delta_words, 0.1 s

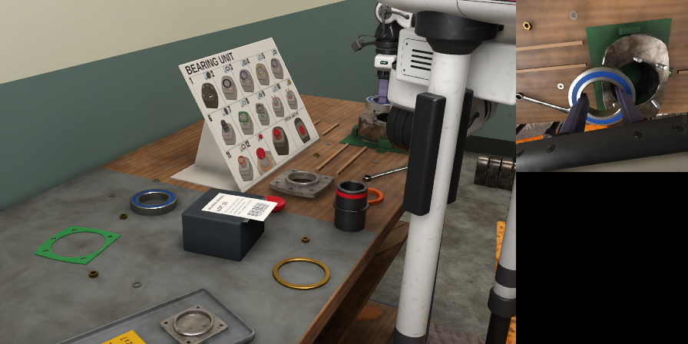R 325 383 1431, 0 100 0, 36 0 93, 43. Base. Camera 1360, 0 38 93, 100 0 0

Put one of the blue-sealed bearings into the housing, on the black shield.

R right 32 down 4 away 38 tipaway 0 open 17 B500500500
